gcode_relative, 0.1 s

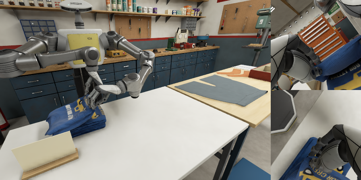R 480 -98 135, -3 -65 -76, 3 76 -65, 1, tips 17 42 134, 26 58 135, 6 61 137, -12 54 132. L 628 -103 136, -2 -65 -76, 3 76 -65, 1, tips 18 -46 133, 25 -63 136, 6 -62 136, -11 -54 131. Base. Camera 1194 -194 450, -79 46 -41, 51 86 -3

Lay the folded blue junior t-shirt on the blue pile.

T1 G91 G1 X0.7 Y8.8 Z-8.4 A-1.0 B0.0 C0.1 S0.0
T2 G91 G1 X0.8 Y8.6 Z-8.4 A-0.9 B0.3 C0.1 S0.0
